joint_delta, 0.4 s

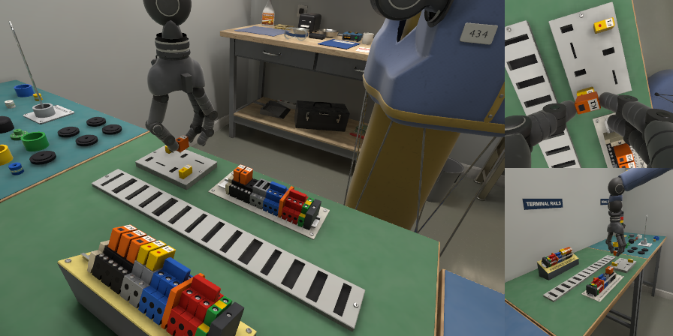R joints 1 116 -19 118 -65 16 -25, 476 -680 116, -4 0 -100, -79 62 3, 33, tips 0 -27 177, 15 22 178, -15 36 178. Torso joints 630. Camera 983 -429 418, -81 -15 -56, -21 98 5

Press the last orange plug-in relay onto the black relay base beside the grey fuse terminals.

R388520651549484532615494t500501500i500499499m500490500
